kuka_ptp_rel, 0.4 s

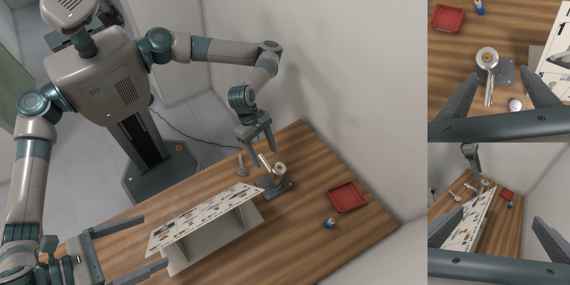R joints 73 33 -30 83 -74 88 -52, 693 -136 445, 12 87 -47, 96 2 28, 128. L joints 69 56 -58 124 -120 96 64, 620 317 222, 50 5 -87, 10 -99 0, 78. Torso joints 724. Base. Camera 905 -41 1078, -45 25 -86, 59 81 -8

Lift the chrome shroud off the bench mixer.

R: PTP_REL {A1 -0.03, A2 0.06, A3 0.04, A4 0.17, A5 0.02, A6 -0.02, A7 0.10}
L: PTP_REL {A1 0.62, A2 -1.49, A3 0.02, A4 -6.79, A5 -1.49, A6 -1.03, A7 -2.73}
